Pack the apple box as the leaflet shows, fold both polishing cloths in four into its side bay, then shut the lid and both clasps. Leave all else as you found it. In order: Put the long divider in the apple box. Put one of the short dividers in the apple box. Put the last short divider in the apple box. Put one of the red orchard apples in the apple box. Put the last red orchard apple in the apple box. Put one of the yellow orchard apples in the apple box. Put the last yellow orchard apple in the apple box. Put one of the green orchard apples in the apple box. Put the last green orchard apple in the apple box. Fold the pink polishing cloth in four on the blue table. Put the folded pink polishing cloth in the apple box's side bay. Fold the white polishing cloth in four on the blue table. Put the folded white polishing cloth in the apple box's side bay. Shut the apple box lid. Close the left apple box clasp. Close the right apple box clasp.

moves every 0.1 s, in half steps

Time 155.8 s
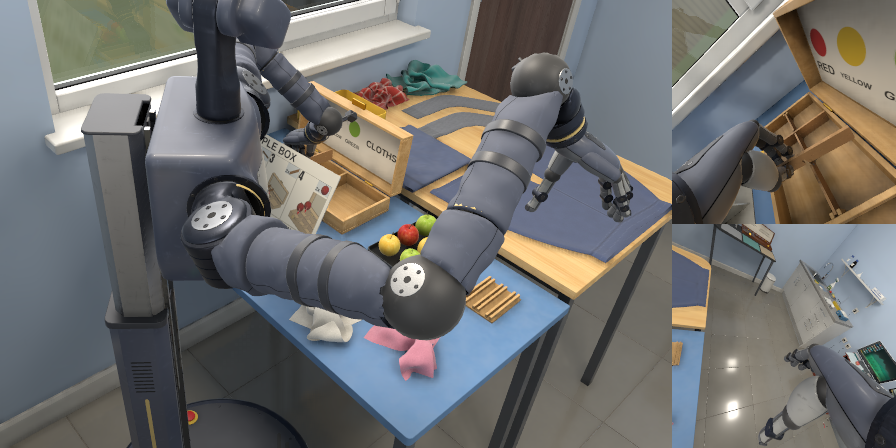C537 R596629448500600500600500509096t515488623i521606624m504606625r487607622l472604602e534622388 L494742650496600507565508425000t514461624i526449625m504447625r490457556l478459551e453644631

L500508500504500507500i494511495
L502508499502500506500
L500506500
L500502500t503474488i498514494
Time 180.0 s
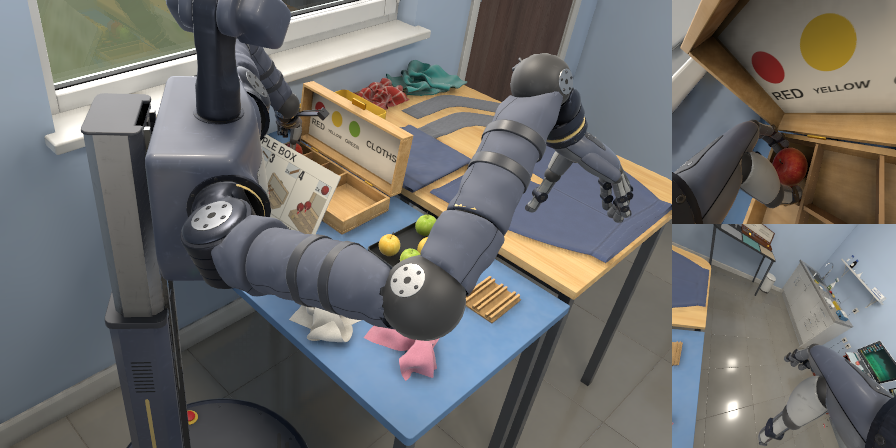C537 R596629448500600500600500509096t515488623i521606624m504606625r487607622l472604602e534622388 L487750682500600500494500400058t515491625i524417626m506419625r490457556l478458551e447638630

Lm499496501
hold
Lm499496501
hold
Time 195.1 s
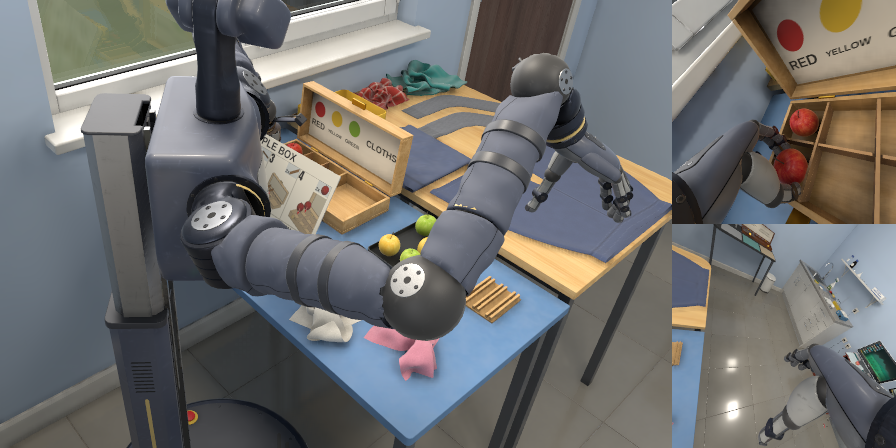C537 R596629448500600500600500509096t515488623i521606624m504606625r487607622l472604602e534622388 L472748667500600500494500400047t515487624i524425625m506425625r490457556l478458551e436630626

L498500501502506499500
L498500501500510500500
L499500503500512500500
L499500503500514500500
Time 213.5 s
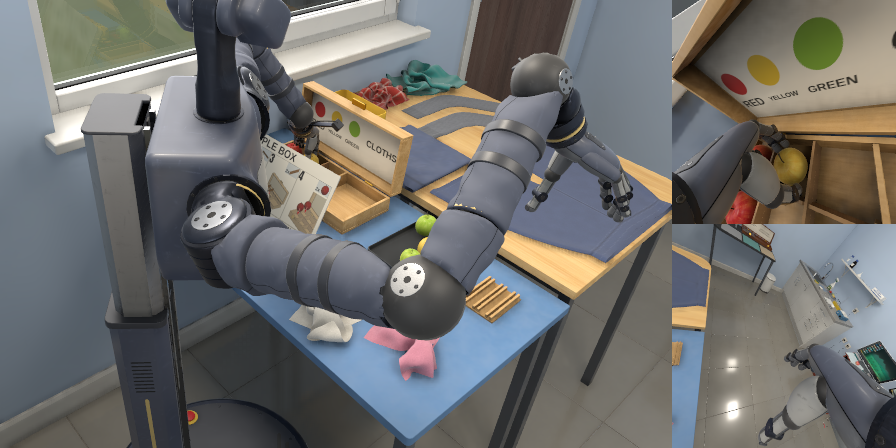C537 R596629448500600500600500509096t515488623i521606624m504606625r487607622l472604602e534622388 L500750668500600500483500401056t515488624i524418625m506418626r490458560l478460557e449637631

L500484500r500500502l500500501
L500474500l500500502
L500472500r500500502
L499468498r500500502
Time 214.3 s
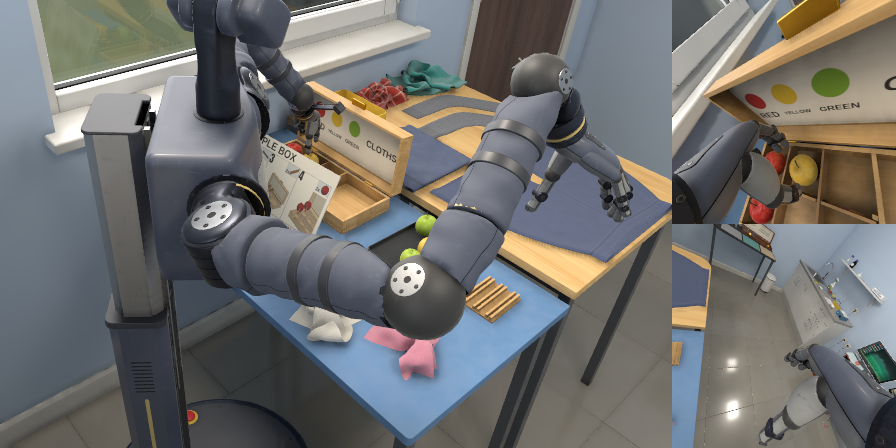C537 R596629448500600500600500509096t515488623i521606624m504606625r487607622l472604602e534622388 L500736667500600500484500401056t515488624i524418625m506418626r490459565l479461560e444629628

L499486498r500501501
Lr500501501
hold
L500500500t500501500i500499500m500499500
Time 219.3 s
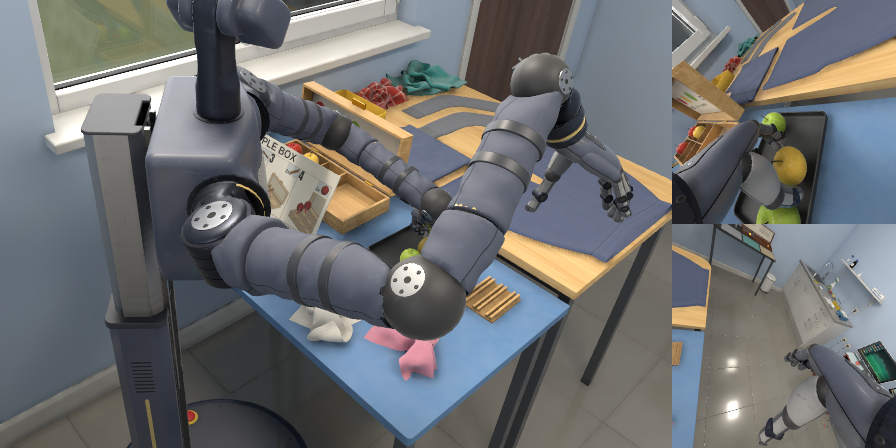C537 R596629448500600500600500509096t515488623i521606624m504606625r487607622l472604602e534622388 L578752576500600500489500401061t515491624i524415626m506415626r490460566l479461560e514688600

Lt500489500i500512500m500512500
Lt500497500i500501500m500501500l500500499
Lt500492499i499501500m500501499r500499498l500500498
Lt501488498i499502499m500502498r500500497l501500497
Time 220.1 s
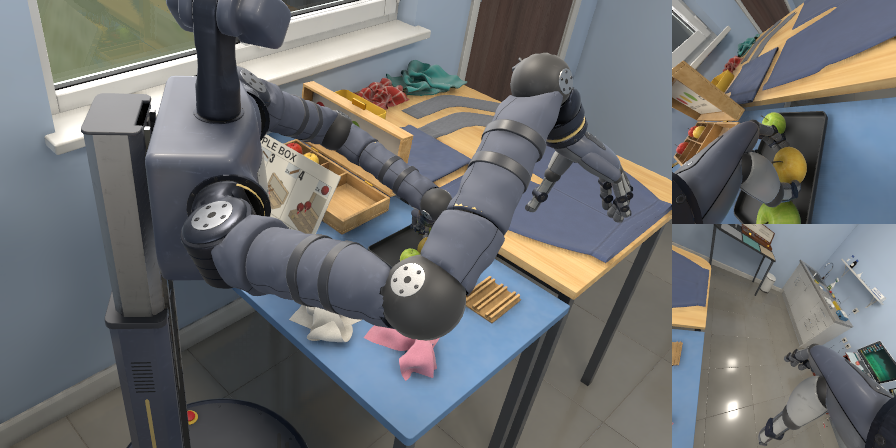C537 R596629448500600500600500509096t515488623i521606624m504606625r487607622l472604602e534622388 L578752576500600500489500401049t515484624i523421625m506421625r490460561l479460555e514688600

Li500506500r500500497l500500498
hold
Lr500499498l500499498
L500492500
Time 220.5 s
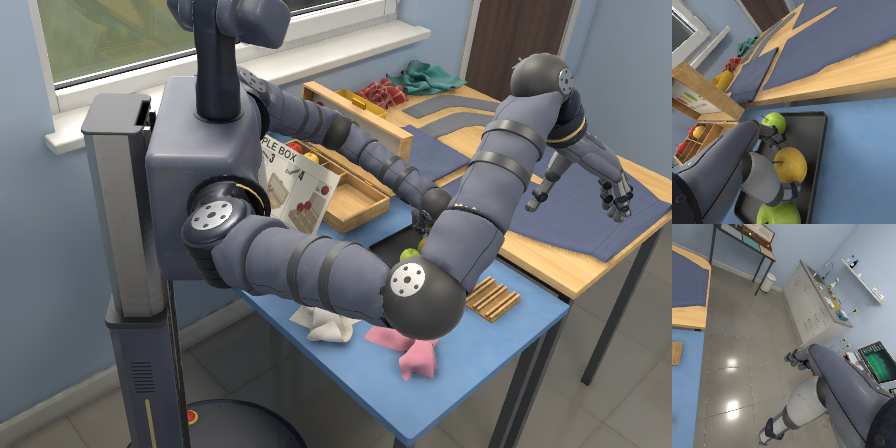C537 R596629448500600500600500509096t515488623i521606624m504606625r487607622l472604602e534622388 L578752576500600500489500401049t515485625i524421626m506421625r491460558l479460553e514688600

L500478500
L498468501i499506499r499499498l500499499
L498464501
L494458502
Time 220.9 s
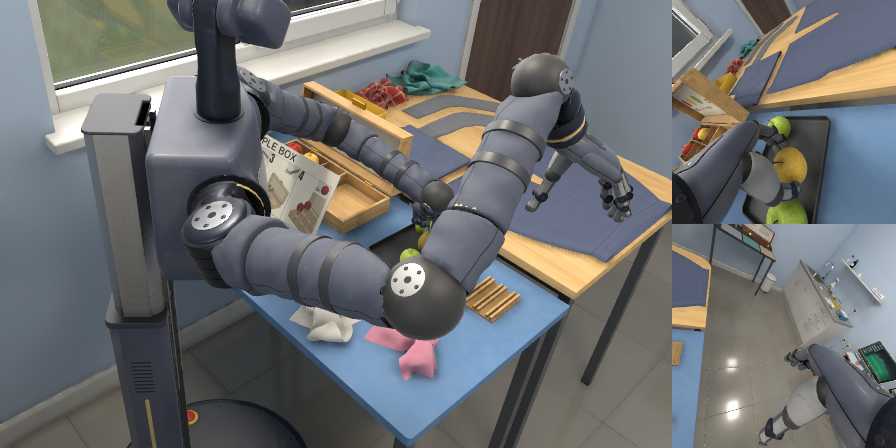C537 R596629448500600500600500509096t515488623i521606624m504606625r487607622l472604602e534622388 L578746576500600500489500401049t515485625i524421625m506422625r490458556l478459552e514686601

L490452501t501488498r500498499l500499499e500478517
L481452507
L474454511
L462464524
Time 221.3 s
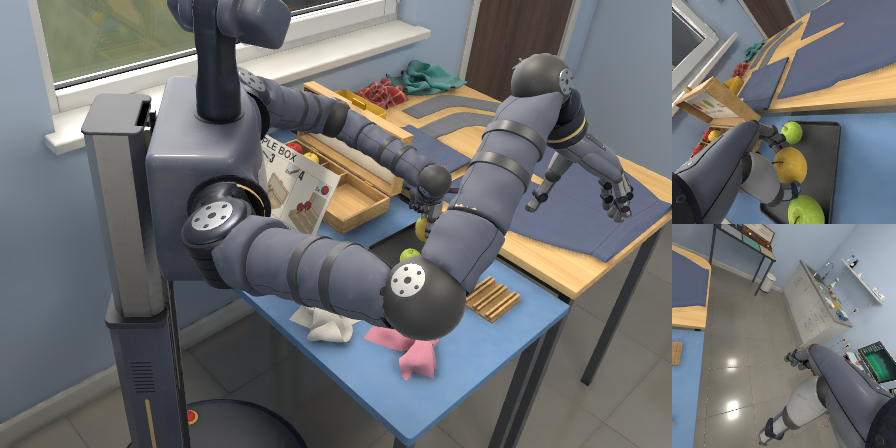C537 R596629448500600500600500509096t515488623i521606624m504606625r487607622l472604602e534622388 L574736577500600500489500401049t515485624i524421625m506422625r490457556l478458551e512682606

L448476539
L438486549
L434490554
L432492555
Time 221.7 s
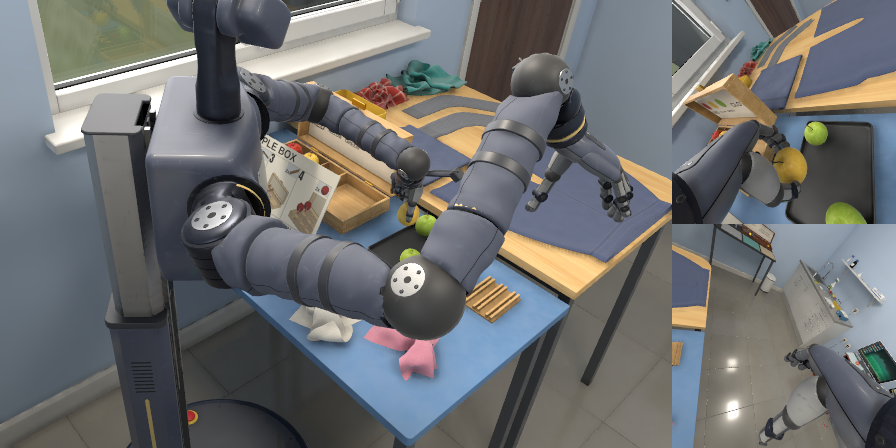C537 R596629448500600500600500509096t515488623i521606624m504606625r487607622l472604602e534622388 L562732587500600500489500401049t515485624i524421625m506422625r490457556l478458551e500678616

L434492554e432462547
L434492554
L432492555
L435492556
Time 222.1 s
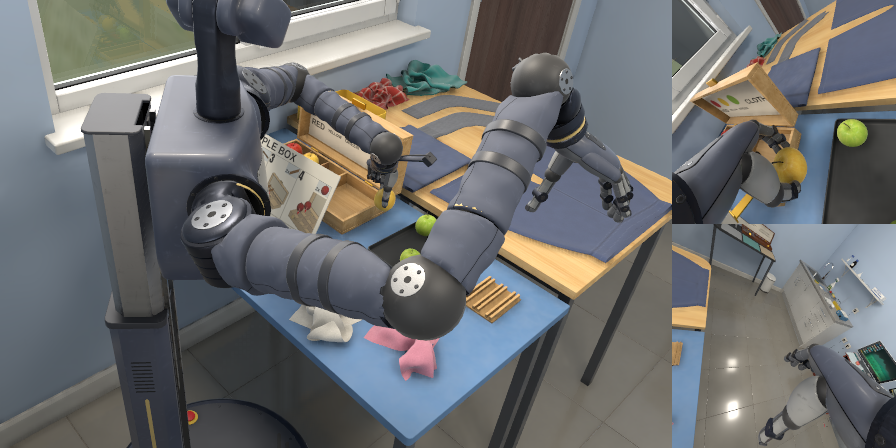C537 R596629448500600500600500509096t515488623i521606624m504606625r487607622l472604602e534622388 L547730599500600500489500401049t515485624i524421625m506422625r490457556l478458551e485669626

L435494558
L435498558501502502500
L438498559
L438498559500502500500
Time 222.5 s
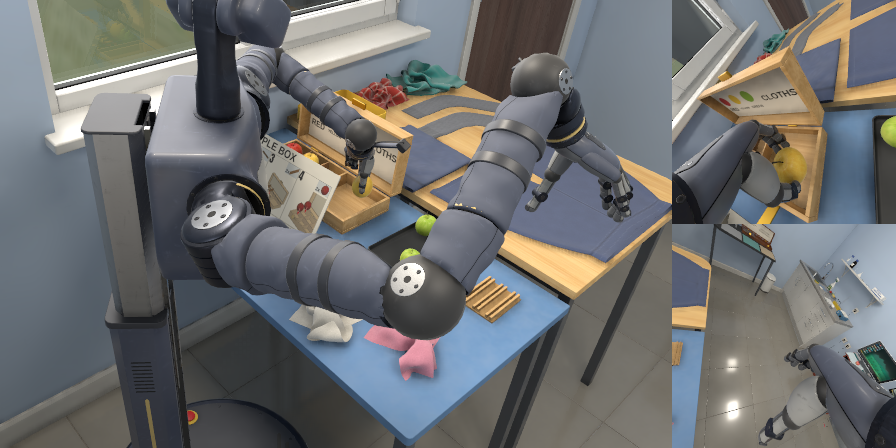C537 R596629448500600500600500509096t515488623i521606624m504606625r487607622l472604602e534622388 L533730612500600500488500401049t515485624i524421625m506422625r490457556l478458551e468657631

L436498560
L436498560500502500500
L439498561500502500500
L439498561500502500500
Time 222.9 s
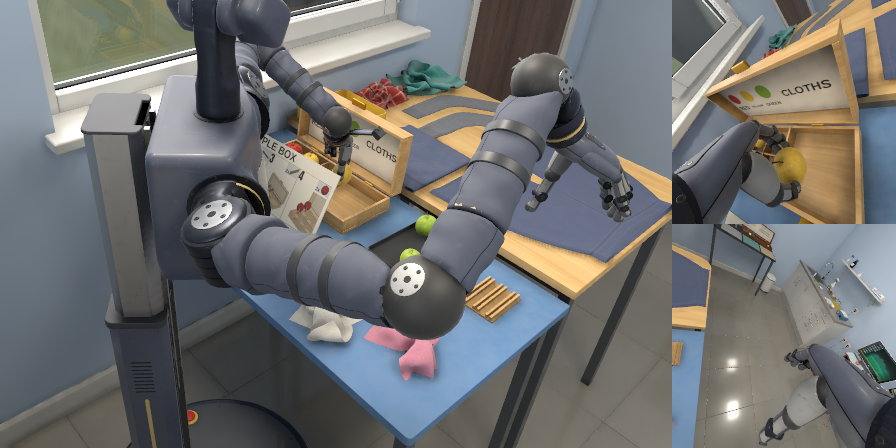C537 R596629448500600500600500509096t515488623i521606624m504606625r487607622l472604602e534622388 L520730625500600500487500401049t515485624i524421625m506422625r490457556l478458551e454642632

L438498559500502500500e444438485
L438498559500502500500
L439498561500502500500
L436500560
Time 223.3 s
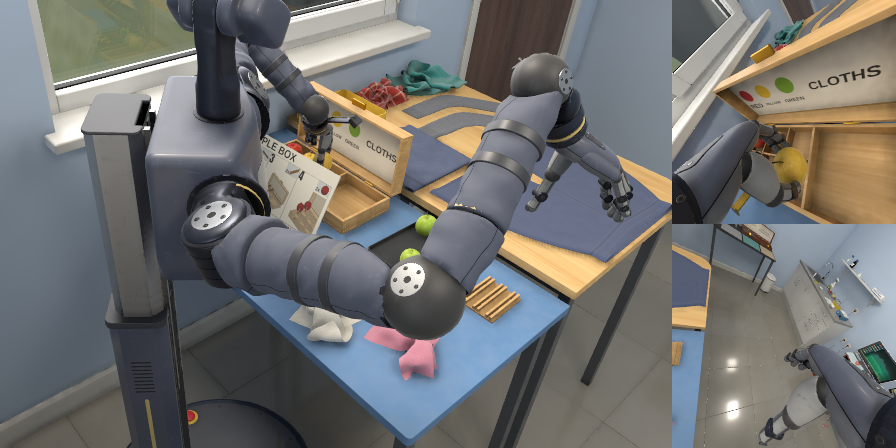C537 R596629448500600500600500509096t515488623i521606624m504606625r487607622l472604602e534622388 L507730638500600500485500401049t515485624i524421625m506422625r490457556l478458551e444629628

L439500555500502500500
L444506547
L450512538
L452518533
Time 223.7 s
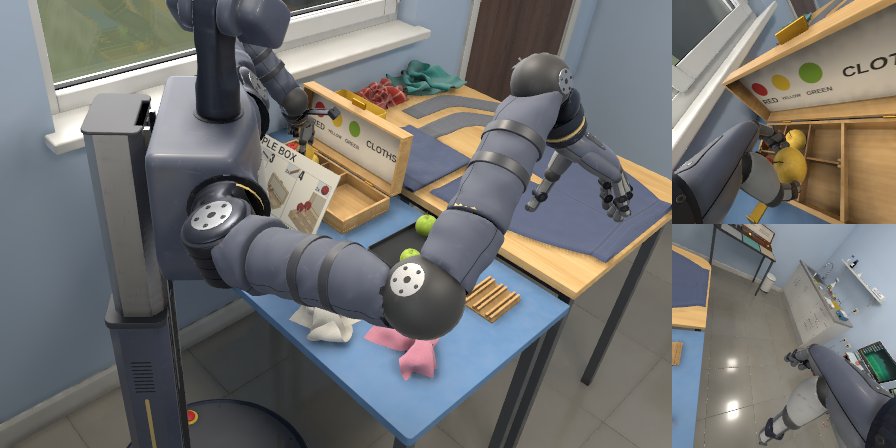C537 R596629448500600500600500509096t515488623i521606624m504606625r487607622l472604602e534622388 L494731649500600500484500401049t515485624i524421625m506422625r490457556l478458551e439621624

L455520528
L461524522
L470526517
L480530511
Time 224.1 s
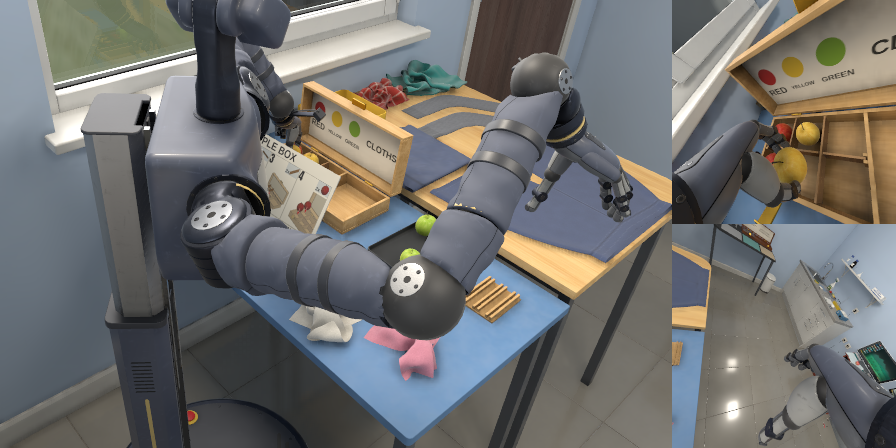C537 R596629448500600500600500509096t515488623i521606624m504606625r487607622l472604602e534622388 L486736654500600500484500401049t515485624i524421625m506422625r490457556l478458551e438622624

L491532505
L496534499
L496536499
L497526499
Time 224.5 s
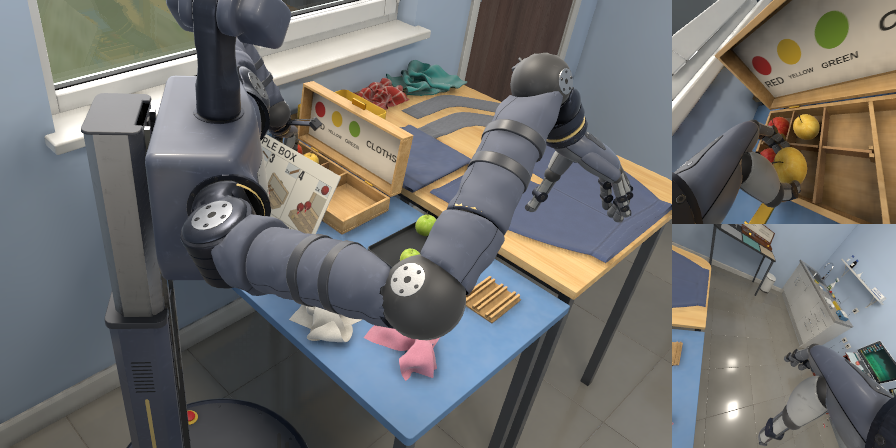C537 R596629448500600500600500509096t515488623i521606624m504606625r487607622l472604602e534622388 L484744654500600500484500401049t515485624i524421625m506422625r490457556l478458551e440627626

hold
L500500500
hold
hold
L500502500
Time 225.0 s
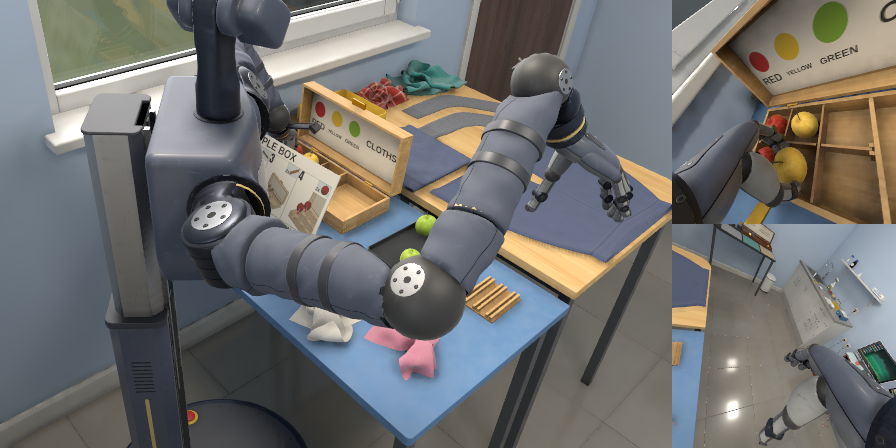C537 R596629448500600500600500509096t515488623i521606624m504606625r487607622l472604602e534622388 L484745654500600500484500401049t515485624i524421625m506422625r490457556l478458551e441628627

L500506500
L500508500
L500510500
L499510498
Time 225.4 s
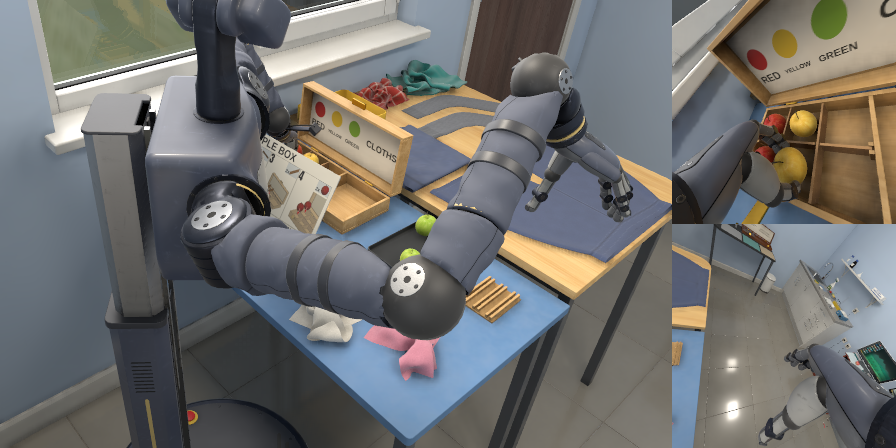C537 R596629448500600500600500509096t515488623i521606624m504606625r487607622l472604602e534622388 L484747654500600500484500401049t515485624i524421625m506422625r490457556l478458551e442629627

L500508500
L500508500
L500508500
L500508500
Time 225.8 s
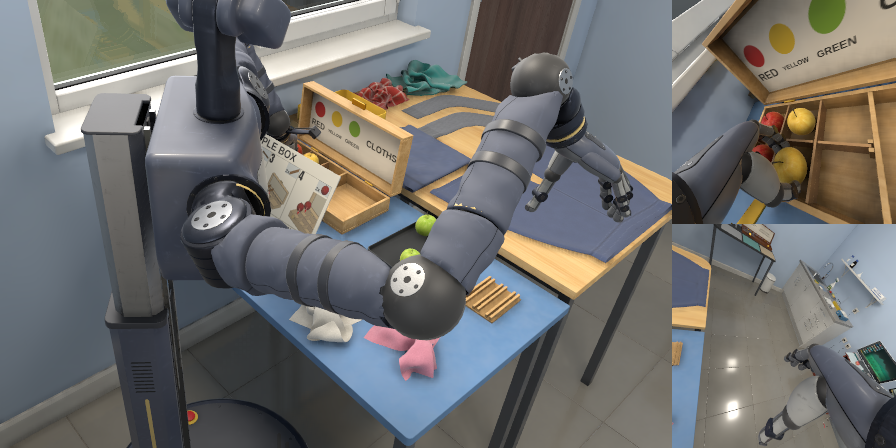C537 R596629448500600500600500509096t515488623i521606624m504606625r487607622l472604602e534622388 L484749654500600500484500401049t515485624i524421625m506422625r490457556l478458551e443631628

L500508500
L499506498
hold
L500500500
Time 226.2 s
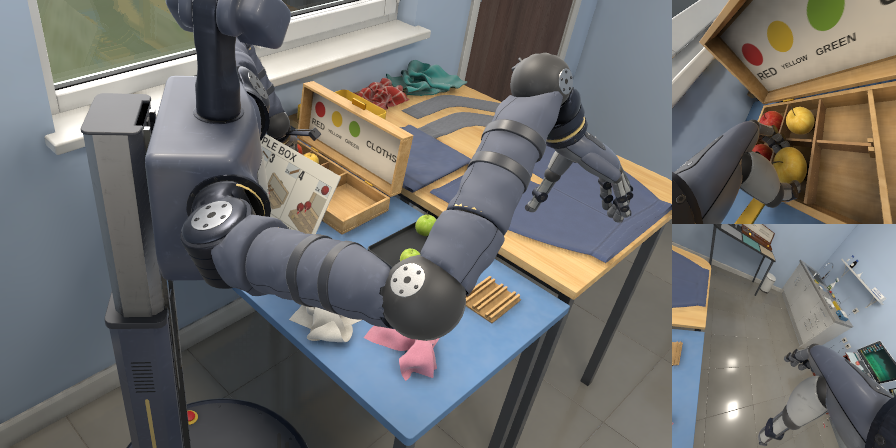C537 R596629448500600500600500509096t515488623i521606624m504606625r487607622l472604602e534622388 L484750654500600500484500401049t515485624i524421625m506421625r490457556l478458551e443632628

hold
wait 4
Lt500493500i500503500m500503500
Lt500499500i500501500m500501500
Lt500501500i500499500m500499500
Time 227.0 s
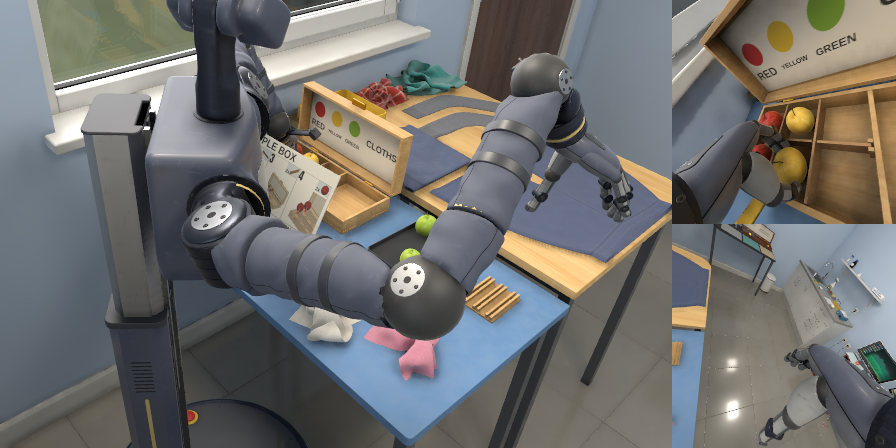C537 R596629448500600500600500509096t515488623i521606624m504606625r487607622l472604602e534622388 L484750654500600500484500401050t515486624i524421625m506421626r490457556l478458551e443631628

Lt500502500i500497500m500497500
Lt500502500i500497500m500497500
Lt500502500
hold
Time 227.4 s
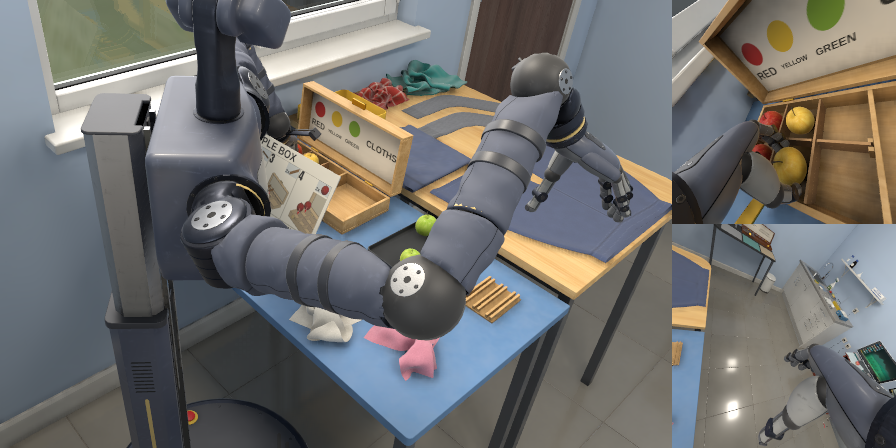C537 R596629448500600500600500509096t515488623i521606624m504606625r487607622l472604602e534622388 L484750654500600500484500401055t515488624i524418625m506418626r490457556l478458551e443632628

hold
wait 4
L500488500
L499478498
L497474499r500502502l500501502
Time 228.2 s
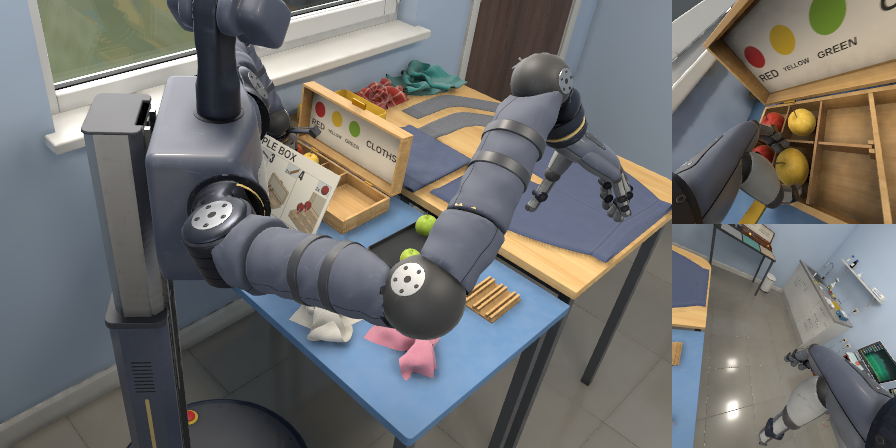C537 R596629448500600500600500509096t515488623i521606624m504606625r487607622l472604602e534622388 L484749655500600500484500401056t515488624i524418625m506418626r490457556l478458551e442630628

L500472500r500501504l500501503
L502466499r500502507l501502506
L504462499l500501503
L504458501r500500504
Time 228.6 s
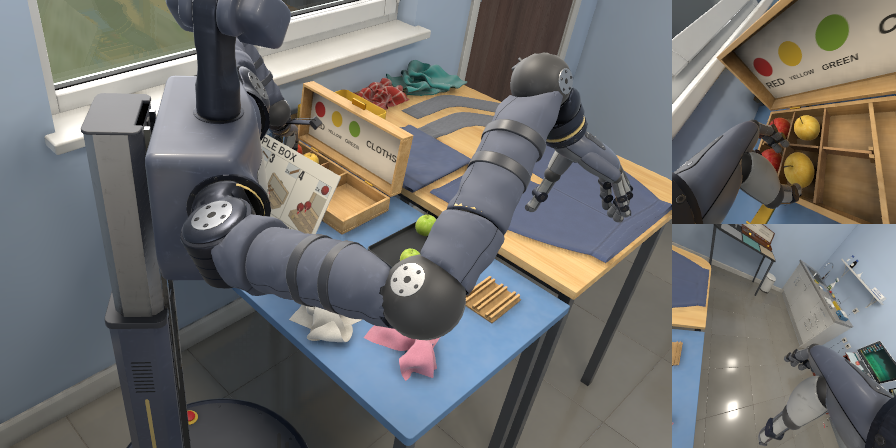C537 R596629448500600500600500509096t515488623i521606624m504606625r487607622l472604602e534622388 L485741654500600500484500401056t515489624i524418625m506418626r490459562l478460556e439625626

L504458501r500500502l500500502
L502474499r500500502
hold
Lr500500502l500500501
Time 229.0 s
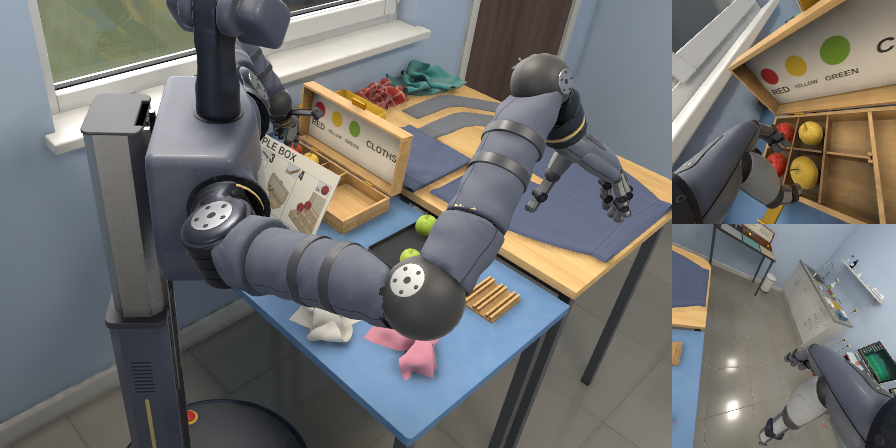C537 R596629448500600500600500509096t515488623i521606624m504606625r487607622l472604602e534622388 L485735654500600500484500401056t515489624i524418625m506418626r490459565l478460558e437620624

L501500502r500501501l500500501
L506496498t500504500i500496500m500496500
L531486481t500506500i500494500m500494500
L560476460502502499500l501501501
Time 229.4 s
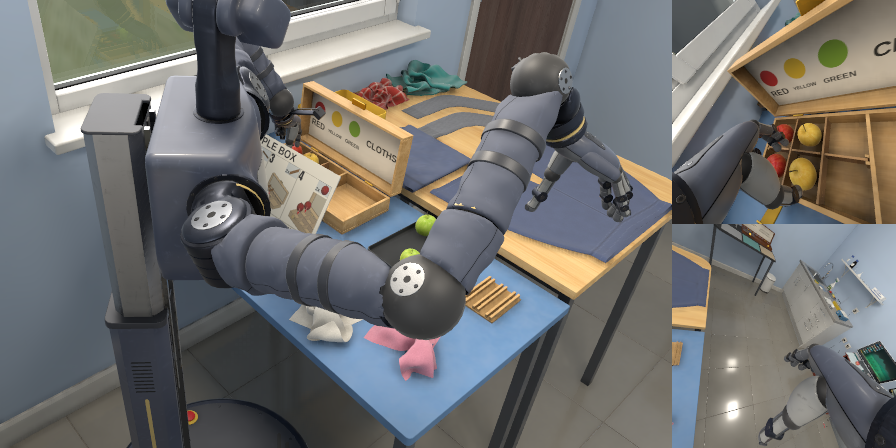C537 R596629448500600500600500509096t515488623i521606624m504606625r487607622l472604602e534622388 L488734653500600500484500401063t515492624i524414626m506414626r490460566l478460558e438621624

L575476447
L575482442
L572492439
L571498435
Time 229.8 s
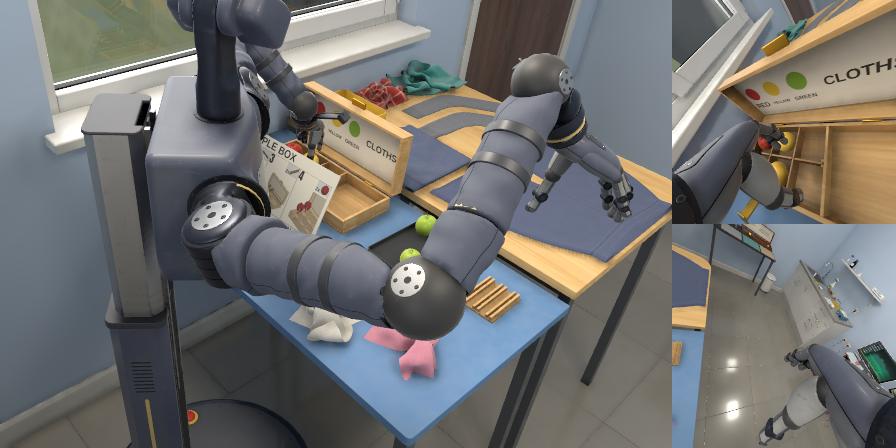C537 R596629448500600500600500509096t515488623i521606624m504606625r487607622l472604602e534622388 L504730641500600501483501401068t515494624i524412625m506412626r490460566l479461559e442626627

L570502434
L570502432
L570502432
L568502432
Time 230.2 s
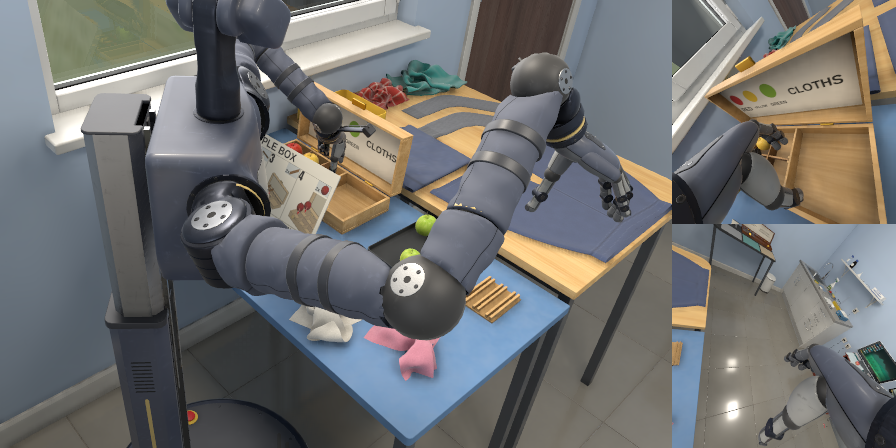C537 R596629448500600500600500509096t515488623i521606624m504606625r487607622l472604602e534622388 L519730626500600501483501401068t515494624i524412625m506412626r490460566l479461559e453640631

L568504434
L570502434
L570502434
L571504435
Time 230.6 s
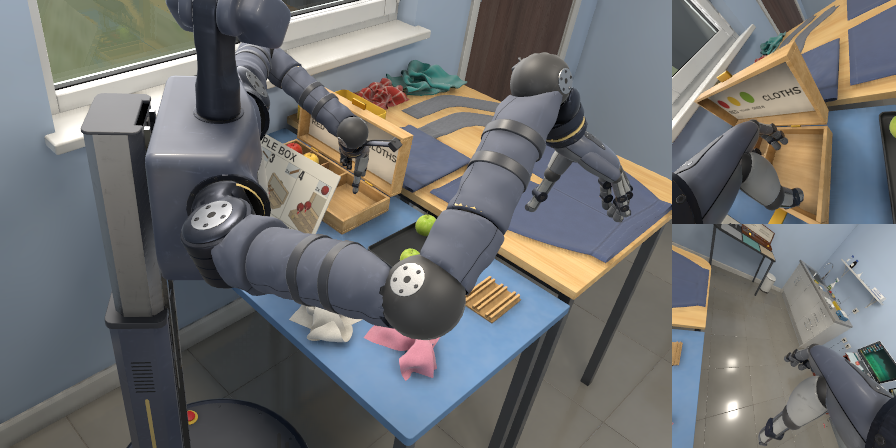C537 R596629448500600500600500509096t515488623i521606624m504606625r487607622l472604602e534622388 L534731612500600501483501401068t515494624i524412625m506412626r490460566l479461559e468657631

L575504447
L581506459e578552475
L588510472
L591512481
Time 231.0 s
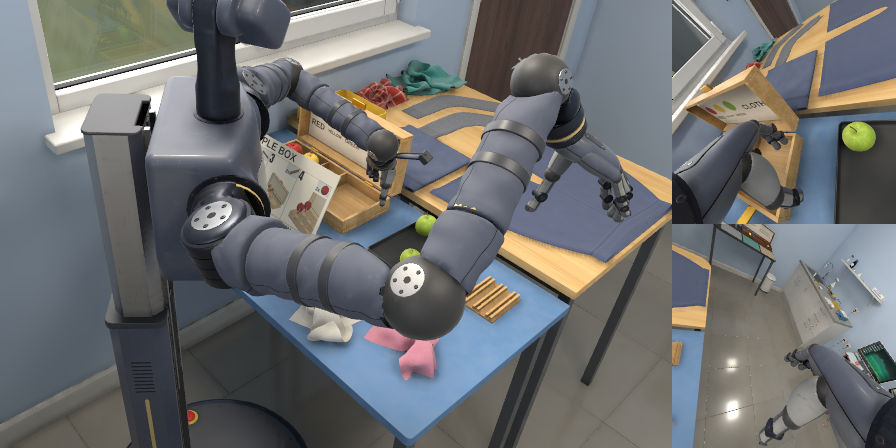C537 R596629448500600500600500509096t515488623i521606624m504606625r487607622l472604602e534622388 L549732603500600501483501401068t515494624i524412625m506412626r490460566l479461559e485669626

L589512488
L586514492
L575516495
L561520500
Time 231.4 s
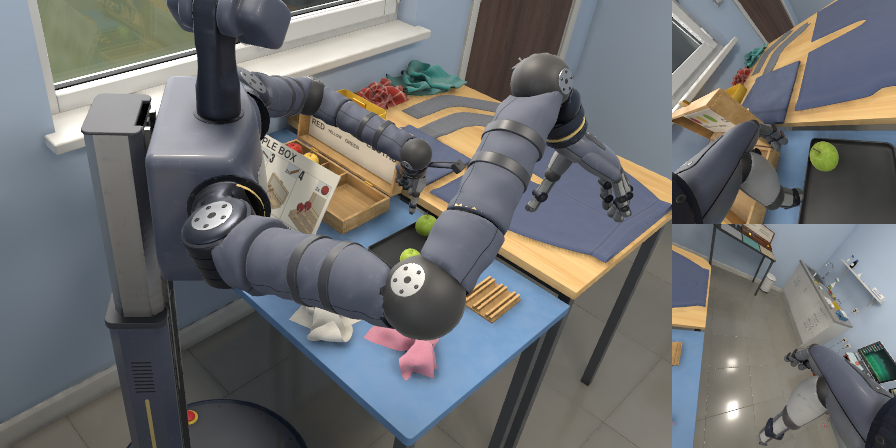C537 R596629448500600500600500509096t515488623i521606624m504606625r487607622l472604602e534622388 L570735600499600501483500401068t515494624i524412625m506412626r490460566l479461559e498676618

L554524503
L546524503e532508476
L528514503
hold
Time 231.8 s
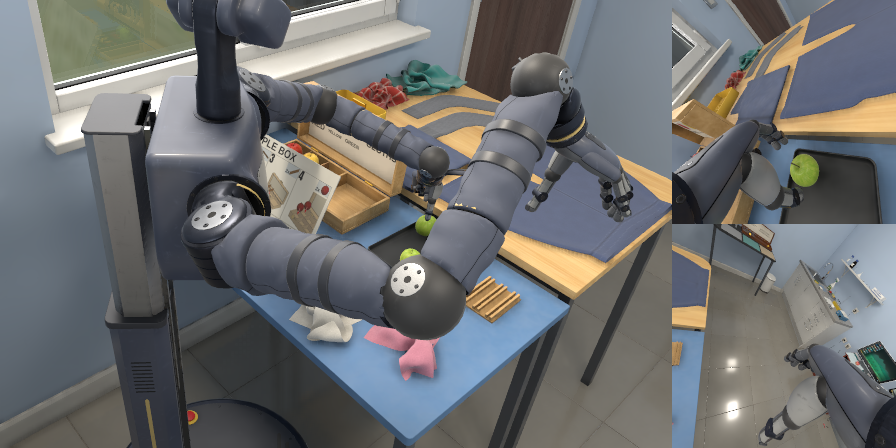C537 R596629448500600500600500509096t515488623i521606624m504606625r487607622l472604602e534622388 L579740601500600501483501401068t515494624i524412625m506412626r490460566l479461559e505678613

hold
hold
hold
L500518500
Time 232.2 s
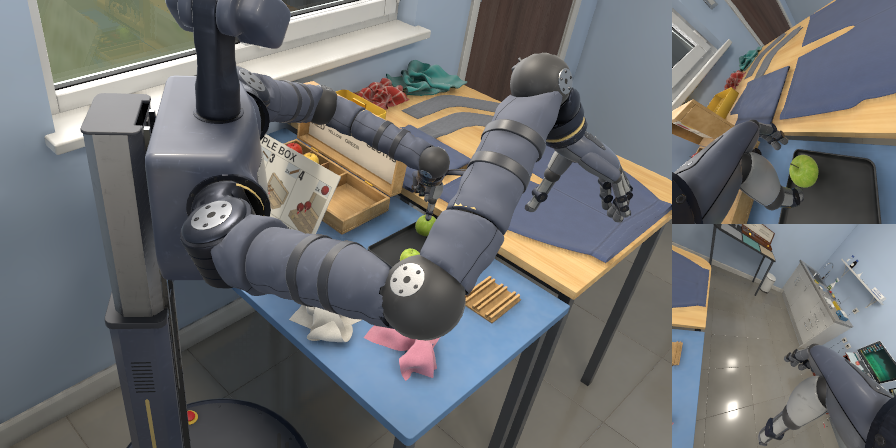C537 R596629448500600500600500509096t515488623i521606624m504606625r487607622l472604602e534622388 L579740601500600501483501401068t515494624i524412625m506412626r490460566l479461559e505678613

L500536500
L500540500
L500532500
L500524500
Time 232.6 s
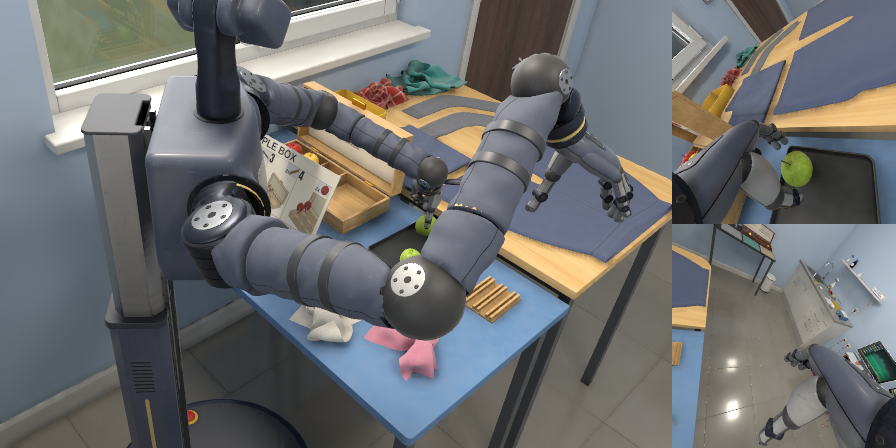C537 R596629448500600500600500509096t515488623i521606624m504606625r487607622l472604602e534622388 L579747601500600501483501401068t515494624i524412625m506412626r490460566l479461559e505681611

L500518500
L500518500
L500516500
L499510498
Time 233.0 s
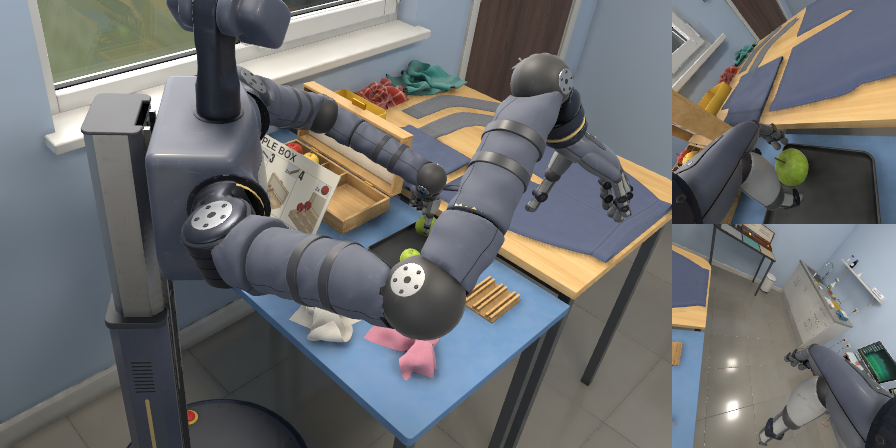C537 R596629448500600500600500509096t515488623i521606624m504606625r487607622l472604602e534622388 L579751601500600501483501401068t515494624i524412625m506412626r490460566l479461559e505683610

hold
hold
hold
Lt500491500i500508500m500508500
Lt500487500i500512500m500512500
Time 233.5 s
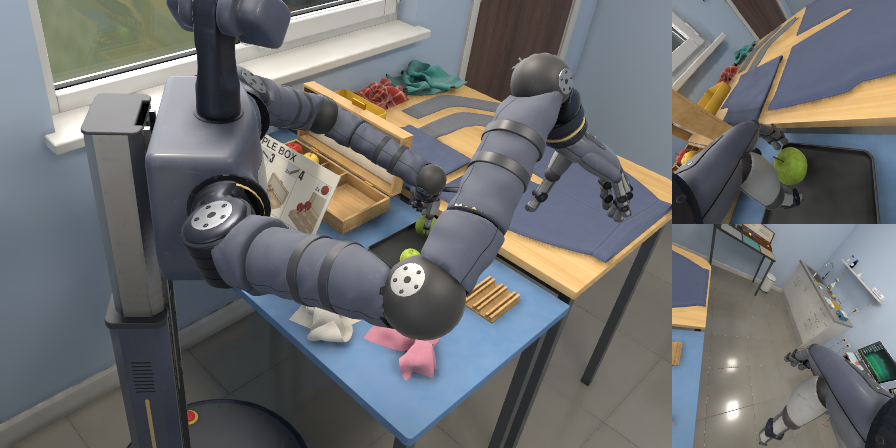C537 R596629448500600500600500509096t515488623i521606624m504606625r487607622l472604602e534622388 L579752601500600501483501401064t515492624i524414626m506414626r490460566l479461559e505683610

Lt500488500i500512500m500512500
Lt500498500i500501500m500502499
Lt500495500i499501500m500501499r500499499l500500499
Lt501489498i499503499m500503498r500500497l500500497
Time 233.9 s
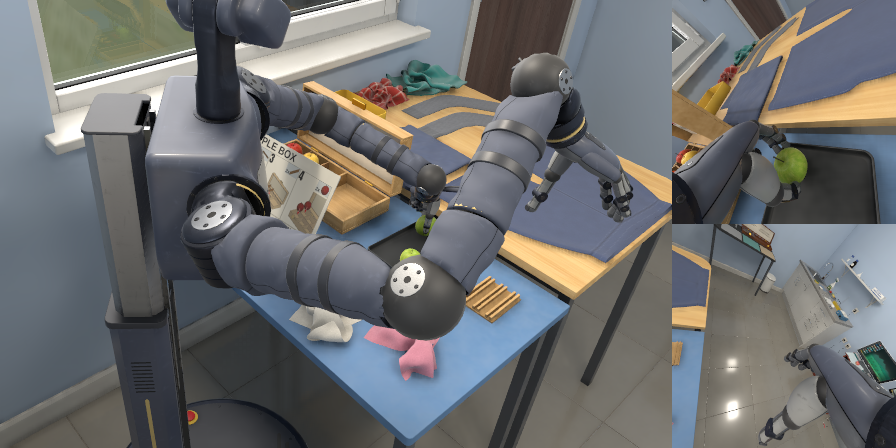C537 R596629448500600500600500509096t515488623i521606624m504606625r487607622l472604602e534622388 L579752601500600501483501401049t515485625i524421626m506422625r490460566l479461559e505683610

Li499505499m500504499l501500497
Lt501488498i500507499m500507499r500500497
Lt500490499r500500497l501499498
Lr500500497l500500498
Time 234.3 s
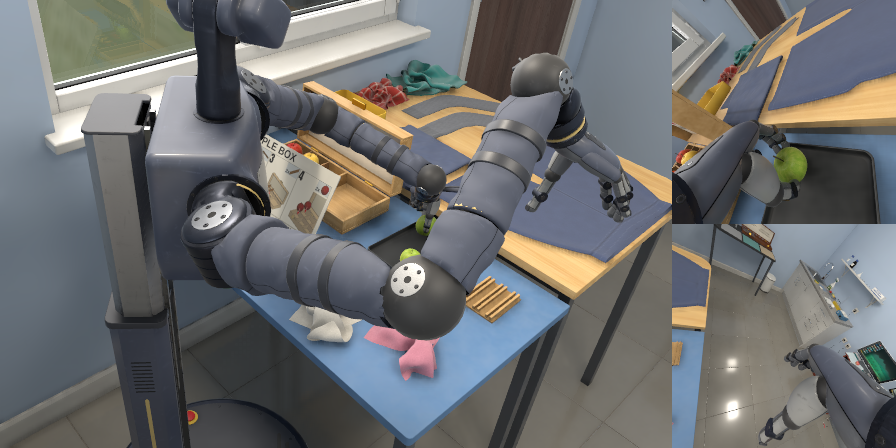C537 R596629448500600500600500509096t515488623i521606624m504606625r487607622l472604602e534622388 L579752601500600501483501401047t515483624i524421625m506422625r490460562l479461556e505683610

Lt500489499m500506499r500500497l500500498
Lm500505499r500500497l500500498
hold
L500492500t501488498r500499498l500499498
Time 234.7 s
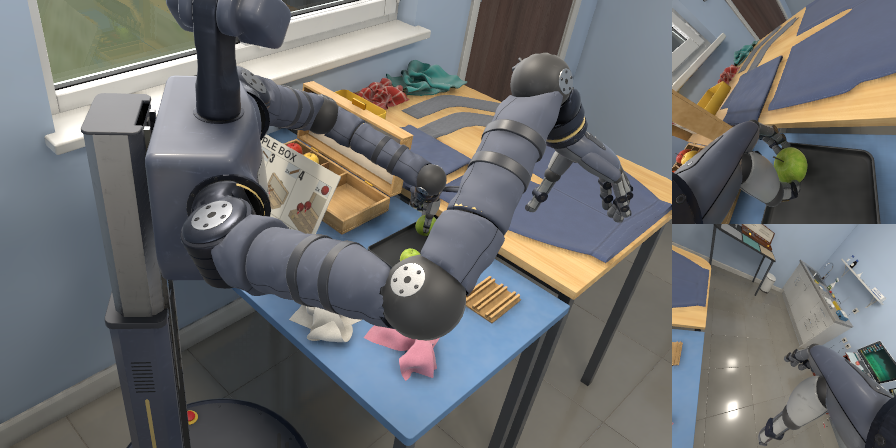C537 R596629448500600500600500509096t515488623i521606624m504606625r487607622l472604602e534622388 L579752601500600501483501401047t515484624i524422625m506423625r491460558l479460553e505683610

L500480500
L498468501
L496464501r499499499l500499499
L494458502e496478514
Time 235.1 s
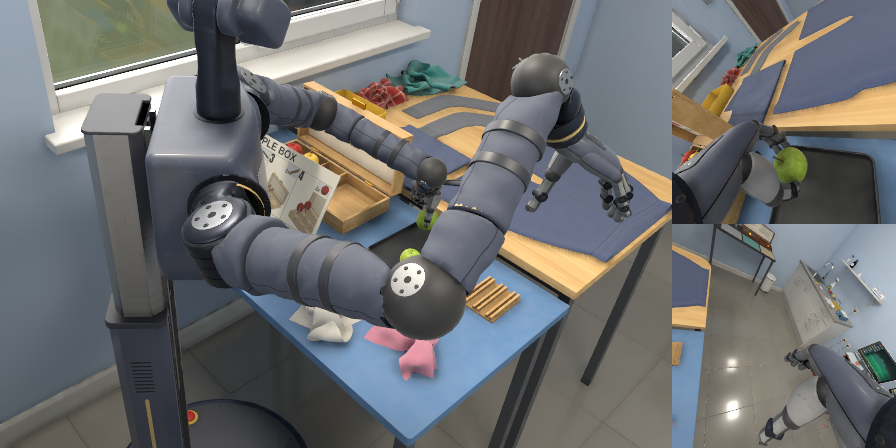C537 R596629448500600500600500509096t515488623i521606624m504606625r487607622l472604602e534622388 L579746601500600501483501401047t515484624i524422625m506423625r490459557l478459552e504681612

L490452501e495474516
L482450502r500498499
L470454504
L454462503
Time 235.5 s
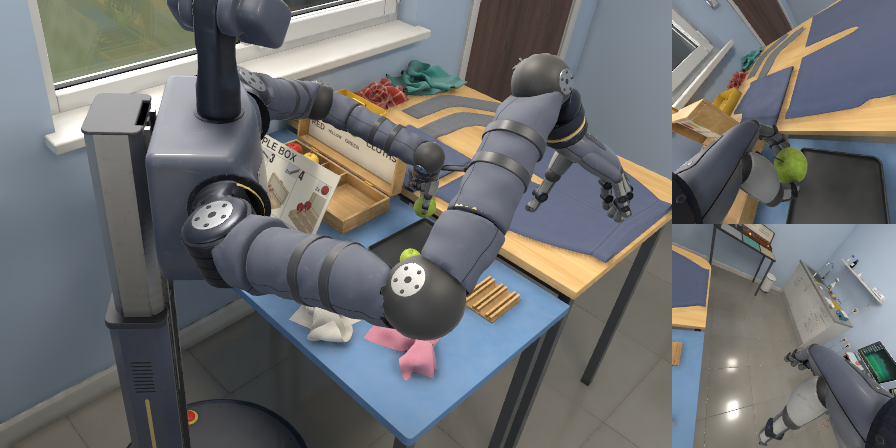C537 R596629448500600500600500509096t515488623i521606624m504606625r487607622l472604602e534622388 L575736601500600501483501401047t515484624i524422625m506423625r490457556l478459551e501676616

L437474501
L423484499
L415488500
L414490502
